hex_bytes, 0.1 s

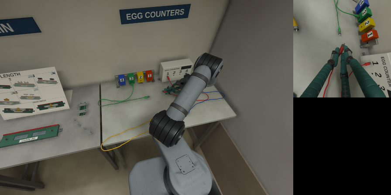R 146 715 641, -66 69 30, -56 -72 41, 18. Base. Camera 809, 0 78 63, 100 0 0

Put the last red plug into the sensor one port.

7FE8568467E67868B6FFA800800800
